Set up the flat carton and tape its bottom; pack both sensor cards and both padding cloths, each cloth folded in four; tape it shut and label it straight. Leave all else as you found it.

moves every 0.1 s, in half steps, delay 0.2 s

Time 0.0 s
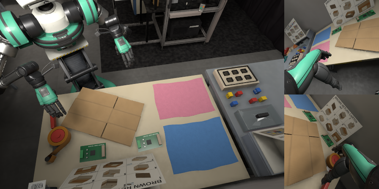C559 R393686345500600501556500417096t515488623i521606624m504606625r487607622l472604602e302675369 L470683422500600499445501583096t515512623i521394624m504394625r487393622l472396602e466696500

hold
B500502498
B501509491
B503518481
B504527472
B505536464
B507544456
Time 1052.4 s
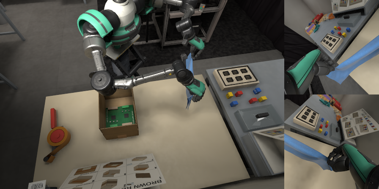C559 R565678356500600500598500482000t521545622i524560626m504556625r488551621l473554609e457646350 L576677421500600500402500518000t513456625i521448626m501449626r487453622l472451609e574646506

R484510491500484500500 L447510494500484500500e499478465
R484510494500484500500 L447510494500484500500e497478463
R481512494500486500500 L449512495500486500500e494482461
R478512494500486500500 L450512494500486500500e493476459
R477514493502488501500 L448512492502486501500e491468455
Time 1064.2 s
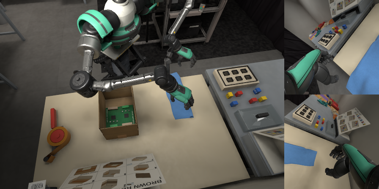C559 R543669342502600499598498481045t515517625i521577625m504577626r488577621l472579610e436642347 L571700425519598495406520526055t514488624i521418625m504418625r488418621l473415610e574623503

R432466478500512497500 L502496501495516485500t500501500m500499500
R432466478500510497500 L503496503493516486500t500501500i500499500m500498500l500498500
R438472480500510497500 L503498503495514488500m500499500r500499500
R445476484500508497500 L503498503496512489500e501510514
R458484487500506497500 L500500503497510492500
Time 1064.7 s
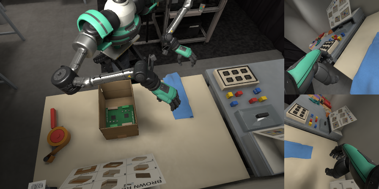C559 R526660336507600498595493471045t515517625i521577625m504577626r488577621l472579610e419638349 L572698425531594486414534538059t515490624i521416625m504416625r488416621l473413610e574622507

R471488491498506499500 L500500503497506495500e502516515
R484494497 L502500501
hold
hold
hold
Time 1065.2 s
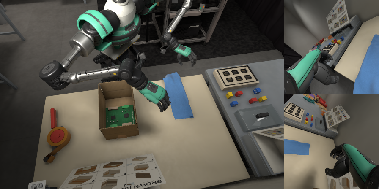C559 R516656334509600497593491465045t515517625i521577625m504577626r488577621l472579610e409635353 L573698426536591481419540543060t515490624i521416625m504416625r488415621l473413610e575625510

R500500500
B498504493
B494511481
B490520467
B486527455
B483534444
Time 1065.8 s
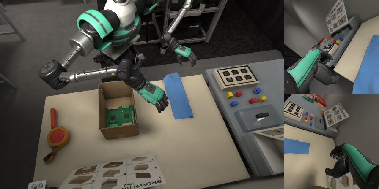C559 R513657333508600497592491463045t515517625i521577625m504577626r488577621l472579610e406635356 L572698424535592481420540545060t515490624i521416625m504416625r488415621l473413610e576625510

B481540435
B480544427
B479547423
B478548421
B478547422
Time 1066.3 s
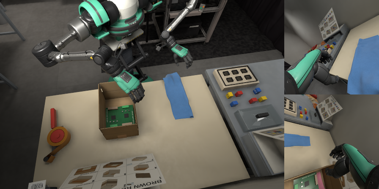C559 R488656346508600495583491445045t515517625i521577625m504577626r488577621l472579610e388635389 L564698423531591473431541560060t515490624i521416625m504416625r488415621l473413610e586625505

B479545426
B481541433
B483536441
B486529452
B489521465
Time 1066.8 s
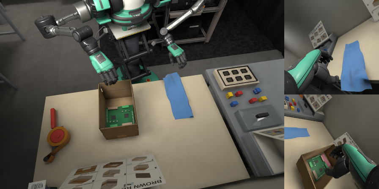C559 R461656369506600493565491425045t515517625i521577625m504577626r488577621l472579610e376635437 L554698423522591466450541576060t515490624i521416625m504416625r488415621l473413610e597625495

B493512478
hold
hold
hold
hold
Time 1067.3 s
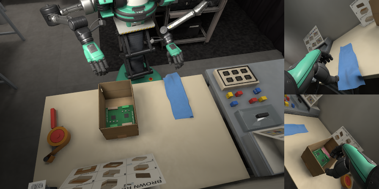C559 R451656381505600492556491418045t515517625i521577625m504577626r488577621l472579610e374635458 L550698423518591464459541582060t515490624i521416625m504416625r488415621l473413610e601625490

hold
hold
hold
hold
L498504506494504498500t500501500i500499500m500499500
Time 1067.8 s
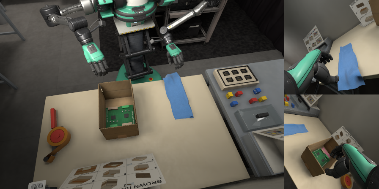C559 R451656380505600492556491418045t515517625i521577625m504577626r488577621l472579610e374635457 L550698423518591464459540582060t515490624i521416625m504416625r488415621l473413610e601625490

L498508514485506495500t500502500r500499500l500499500e508526507
L497514521478510492500i500499500e514544512
L496518526474514490500i500499500m500499500r500498500e514556517
L495524527469516489500i500499500r500499500e513560519
L495524527468514491500t500501500i500498500m500498500r500499500l500499500e510560519
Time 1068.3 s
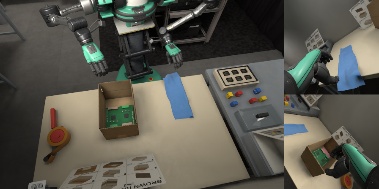C559 R451656380505600493556491418045t515517625i521577625m504577626r488577621l472579610e374635457 L550699425520587455463549579062t515492624i521415625m504415625r488414621l473411609e602630492

L495526527468514491500m500499500e507560519
L495528524469516489500t500501500m500499500r500499500e506558521
L496530523469516489500t500501500e504556522
L497530521469516489500t500502500i500499500m500499500r500499500l499498499e502554523
L497530521469514489500r500499500e497554521
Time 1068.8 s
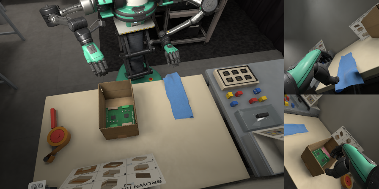C559 R451656380505600493556491418045t515517625i521577625m504577626r488577621l472579610e374635457 L549705430519570431478571567065t515493624i521413625m504413625r488413621l473412609e605645497

L499532520471514491500t500501500e493554520
L497532519470510492500e487558515
L496534517467504492500e478566510
L495536515466502494500e469570508
L495538515464500495500m500499500r500499500e467570508
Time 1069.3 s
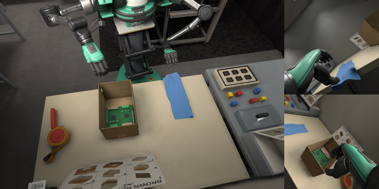C559 R451656380505600493556491418045t515517625i521577625m504577626r488577621l472579610e374635457 L548712435515547413492588547067t515494624i521412625m504413625r488412621l473413610e604659502

L498540514466500494500e462570510
L497542513466500494500e458568511
L498542511466500494500e453566512
L496544510467500495500e447564512
L498542509470500495500e447558512
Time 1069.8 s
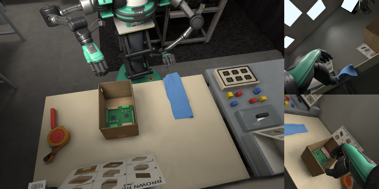C559 R451656380505600493556491418045t515517625i521577625m504577626r488577621l472579610e374635457 L547721438517517403497599517067t515494624i521412625m504412625r488411621l473413610e594677504

L498536506476500495500e449552516
L499528504481500497500e459540520
L500520503487500497500e469530518
L500512503e484516512
hold
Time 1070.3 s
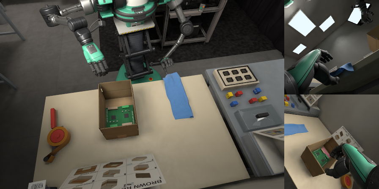C559 R451656380505600492556491418045t515517625i521577625m504577626r488577621l472579610e374635457 L547730440517491402501600491067t515494624i521412625m504412625r488411621l473413610e581691508

hold
hold
hold
L503500497
L507500492
L506500490
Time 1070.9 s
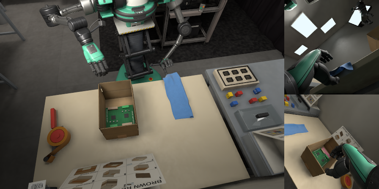C559 R451656380505600493556491418045t515517625i521577625m504577626r488577621l472579610e374635457 L547731440517488402502599488067t515494624i521412625m504412625r488411621l473413610e579693510

L506500490e498504506
L506500490e498504509
L507500492e499504507
L508500491e499502502
L508500491e499502502
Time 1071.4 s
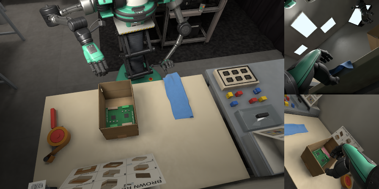C559 R451656380505600493556491418045t515517625i521577625m504577626r488577621l472579610e374635457 L548732437517488402502599488067t515494624i521412625m504412625r488411621l473413610e579694510

L506500490e499504502
L505500491e497504503
L505500491e496504502
L505500491e496504502
L505500488e496504502
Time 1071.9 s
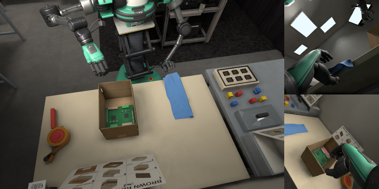C559 R451656380505600493556491418045t515517625i521577625m504577626r488577621l472579610e374635457 L550732435517488402502599488067t515494624i521412625m504412625r488411621l473413610e579694511

L505500488e497504500
L505500488e497502500
L504500490r500501500e496504502
L504498490e496504502
L504500490e496502499
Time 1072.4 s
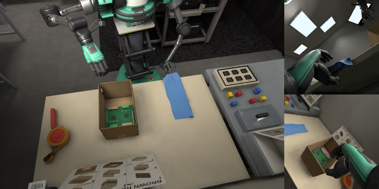C559 R451656380505600493556491418045t515517625i521577625m504577626r488577621l472579610e374635457 L551732432517488402502599488067t515494624i521412625m504412625r488411621l473413610e578695511

L504500490e496504499
L502498489e494504500
L502498489e494504500
L502498489t500499500i500501500m500501500l499497499e496502499
L502498489r500501500
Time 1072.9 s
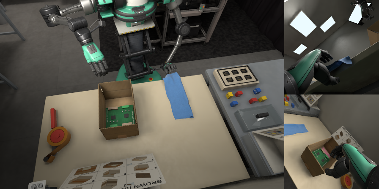C559 R451656380505600493556491418045t515517625i521577625m504577626r488577621l472579610e374635457 L552732429517488402502599488067t515494624i521412625m504412625r488412621l473413610e577696512

L502496489
L502496489m500501500
L502496489i500501500
L502496489t500499500m500501500l499496499
L504496490
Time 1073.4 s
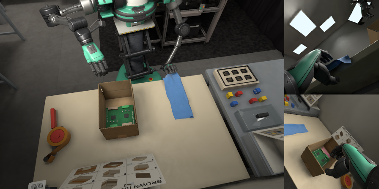C559 R451656380505600493556491418045t515517625i521577625m504577626r488577621l472579610e374635457 L553731426517488402502599488066t515494624i521413625m504413625r488413621l473413610e576696511

L502498491l499497499
L501498496l500501500
hold
hold
hold
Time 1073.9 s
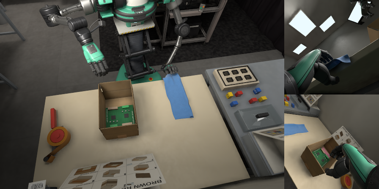C559 R451656380505600493556491418045t515517625i521577625m504577626r488577621l472579610e374635457 L553730424517488402502599488064t515493624i521414625m504413625r488413621l472411609e575696510

L500498500t500498500i500501500r500503500l500503500
L500494503t500489500i500506500m500503500
L500492503t500496500i500505500m500504500r500504500l500504500
L500492503t499500500i500501500m500501500r500504500
L499492502t500491499i500506500m500504500r500505500l500504500
L499492502t500499500i500502500m500502500r500501500l500502500
L499494502499500502500t500496500i500505500m500505500r500505500l500505500
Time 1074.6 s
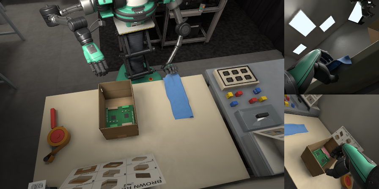C559 R451656380505600493556491418045t515517625i521577625m504577626r488577621l472579610e374635457 L553729424517488402502599488055t515487624i521418625m504416625r488417621l472416609e577695510

L500496503m500505500
L502496501m500505500
Lt501493499i500504500m500501500
L500498500t500499500i500501500m500501500
Lt500494500i500504500m500502500r500503500l500503500
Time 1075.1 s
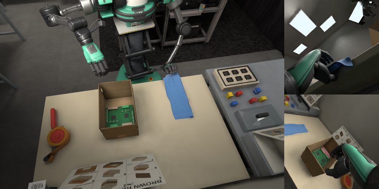C559 R451656380505600493556491418045t515517625i521577625m504577626r488577621l472579610e374635457 L553728425517488402501599488045t515483624i521423625m504423625r488423621l473422609e578694511

Lt500501500i500501500m500502500r500501500l500502500
Lt500496500i500503500r500502500l500502500
Lt500501500i500499500m500502500
Lt500499500i500502500r500502500l500502500
Lt500498500i500503500m500505500r500504500l500504500
Lt500497500i500502500m500501500
Lt501485497i500507499m500503499
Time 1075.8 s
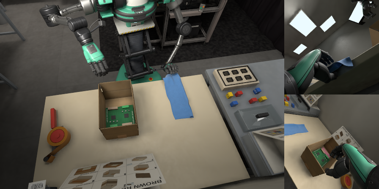C559 R451656380505600493556491418045t515517625i521577625m504577626r488577621l472579610e374635457 L553728425517488402502599488037t515478624i521427625m504426625r488426621l473424609e578694511

Lt500498500i500503500m500504500r500503500l500503500
Lt500499500i500504500r500504500l500504500
Lm500504501
Lt500496500i500502500m500500499r500505500l500505500
Lt500501501i500500501m500501500r500501500l500501500
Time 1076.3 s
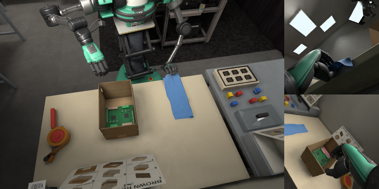C559 R451656380505600493556491418045t515517625i521577625m504577626r488577621l472579610e374635457 L553728425517488402502599488024t515472624i521433625m504432625r488431621l473430609e578694511

Lt500496499i500503499m500502499r500504500l500504500
Lt501488496i500508497m500506499r500505500l500505500
Lt500498500i500503500m500503500r500502500l500502500
Li500499501m500499501r500502500l500502500
Lt501490497i500505499m500502500r500502500l500501500
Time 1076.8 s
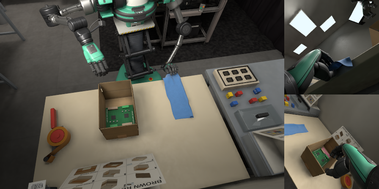C559 R451656380505600493556491418045t515517625i521577625m504577626r488577621l472579610e374635457 L553728425517488402502599488015t516467623i521438624m504435624r488437622l473436609e578694511

Lt503472488i499515494m500508497r500503500l500503500
Lt504466483i499519492m500511496r500503500l500503500
Lt499511504i500495502m500501501r500501500l500501500
Lt500503502i500500501r500502500l500502500
Lt501488495i500509497m501503499r500502500l500502500
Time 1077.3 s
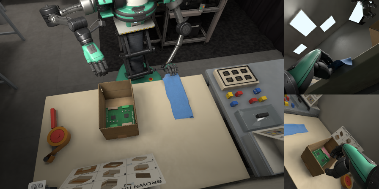C559 R451656380505600493556491418045t515517625i521577625m504577626r488577621l472579610e374635457 L553728425517488402502599488000t516456620i521442624m504442623r488441622l473439609e578694511

Lt504471485i499517493m501508496r500503500l500503500
Lt503477489i499513495m500507497
Lt502481492i499512496m500504499r500502500
Lt502484493i500511496l500501500
Lt501488495i500510497r500502500l500502500
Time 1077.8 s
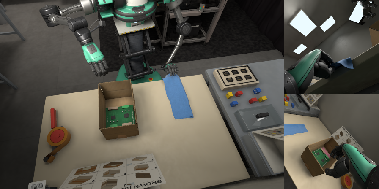C559 R451656380505600493556491418045t515517625i521577625m504577626r488577621l472579610e374635457 L553728425517488402502599488000t516456621i521442624m505444623r488444622l473442609e578694511

Lt501493497i500508498m500502500
Lt500496499i499505499m500501500
Lt500498500i499504499m500501500r500501500l500501500
Lt501488496i499508497m500504499
Lt503476488i499516494m500507497r500501500l500501500
Lt504468481i499521490m500510495
Lr500501500l500501500
Lm501509496
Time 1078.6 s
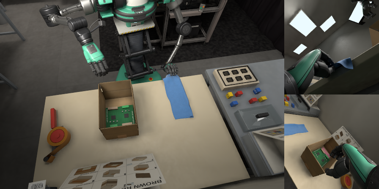C559 R451656380505600493556491418045t515517625i521577625m504577626r488577621l472579610e374635457 L553728425517488402502599488000t516457623i520443625m504444624r488447622l473445609e578694511

hold
Lt504469482r500501500l500501500
Lm500510496
hold
hold
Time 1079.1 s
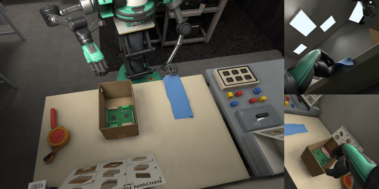C559 R451656380505600493556491418045t515517625i521577625m504577626r488577621l472579610e374635457 L553728425517488402501599488000t516455622i524443625m504444624r488448622l473446609e578694511

Li496522490
L500498500r500501500
L500492503503500500500
L499482507506500500500l500501500
L498472511510500501500
L498466514511500502500
L497464519513500503500
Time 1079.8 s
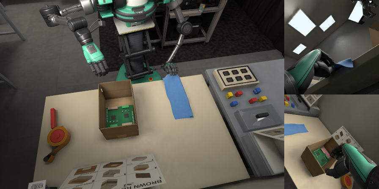C559 R451656380505600493556491418045t515517625i521577625m504577626r488577621l472579610e374635457 L553726425517490402502599490000t515455622i522442625m504445624r488449622l473447609e581693512

L497464519514500502500
L497464519513500501500
L497464519510502501500
L496466520507502501500
L496468520506500502500
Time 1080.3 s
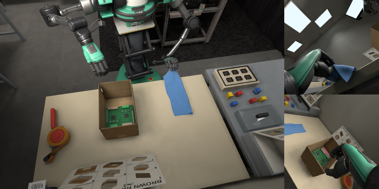C559 R451656380505600493556491418045t515517625i521577625m504577626r488577621l472579610e374635457 L552718430517502402500600502000t515455622i522442625m504445624r488450622l473448609e592686519

L496470523506500502500
L496470523506500502500
L496470526506500500500
L496470526506500500500
L495470527506500502500
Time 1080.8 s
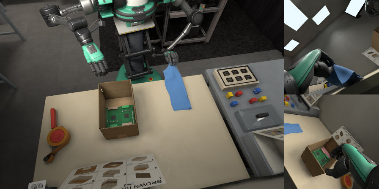C559 R451656380505600493556491418045t515517625i521577625m504577626r488577621l472579610e374635457 L551710435517509402498600509000t515455622i522442625m504445624r488450622l473448609e598680525

L495472527506500502500
L495474524504500501500
L496478523504500501500
L497484519
L497488513503500500500e509488502
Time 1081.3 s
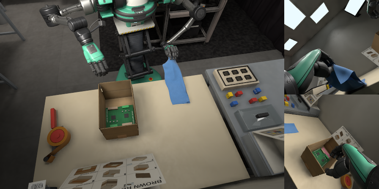C559 R451656380505600493556491418045t515517625i521577625m504577626r488577621l472579610e374635457 L550702442517515403498599515000t515455622i522442625m504445625r488450622l473448609e602675531

hold
hold
hold
hold
hold
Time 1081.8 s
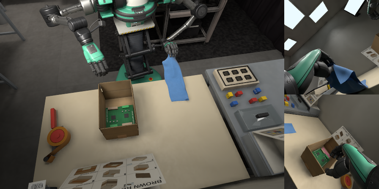C559 R451656380505600493556491418045t515517625i521577625m504577626r488577621l472579610e374635457 L549700445517517403498598517000t515455622i522442625m504445625r488450622l473448609e604673532

L499490510497500500500
L498480517
L497472521494500500500
L497468521493500499500
L497468519493502499500
L499472510493502499500
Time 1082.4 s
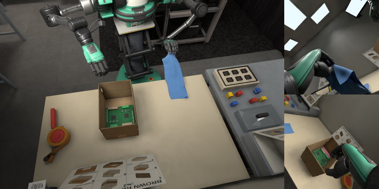C559 R451656380505600493556491418045t515517625i521577625m504577626r488577621l472579610e374635457 L549696448517514402497599514000t515455622i522442625m504445625r488450622l473448609e605671534

L500476500500500500500
L501478493507500501500
L503480484511500502500
L504482477513500503500
L506482468514500502500
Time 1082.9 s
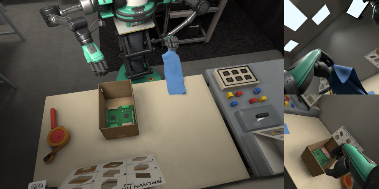C559 R451656380505600493556491418045t515517625i521577625m504577626r488577621l472579610e374635457 L549689449516515402497599515000t515455622i522442625m504445625r488450622l473448609e607668536

L507484461514500502500
L508490457513500503500
L508492457510500504500
L507494464509500502500
L505496476506500500500
